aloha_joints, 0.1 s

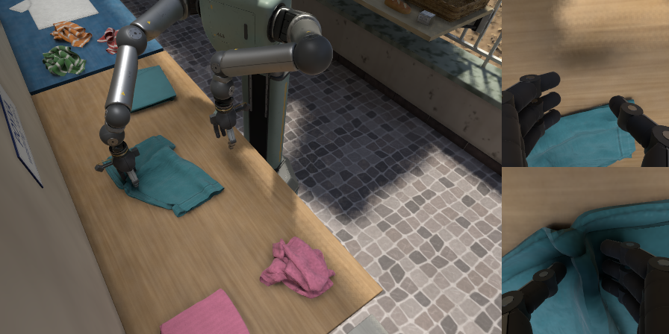R joints 92 0 -128 43 -63 29 -110, 681 -105 869, 0 0 -100, -36 -93 0, 37, tips 0 -30 145, 23 25 146, 0 25 147, -23 24 146. L joints 114 34 -115 128 -69 9 57, 411 148 981, -1 0 -100, 55 83 0, 51, tips 0 35 145, 23 -35 146, 0 -34 147, -23 -34 147. Torso joints 759. Base. Camera 1120 700 1898, -54 -34 -77, -53 85 -1
[1.998, 0.601, -2.015, 2.231, -1.211, 0.164, 0.994, 0.41, 0.000, 0.035, 0.145, 0.023, -0.035, 0.146, 0.000, -0.034, 0.147, -0.023, -0.034, 0.147, 1.610, 0.007, -2.235, 0.751, -1.104, 0.500, -1.918, 0.30, 0.000, -0.030, 0.145, 0.023, 0.025, 0.146, 0.000, 0.025, 0.147, -0.023, 0.024, 0.146, 0.759, 0.000, 0.000, 0.000]

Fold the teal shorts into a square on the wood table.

[1.992, 0.599, -2.020, 2.188, -1.214, 0.171, 0.967, 0.40, 0.000, 0.035, 0.145, 0.023, -0.034, 0.146, 0.000, -0.033, 0.147, -0.023, -0.034, 0.147, 1.610, 0.008, -2.234, 0.752, -1.104, 0.499, -1.917, 0.39, 0.000, -0.035, 0.144, 0.023, 0.033, 0.146, 0.000, 0.033, 0.146, -0.023, 0.033, 0.146, 0.759, 0.000, 0.000, 0.000]
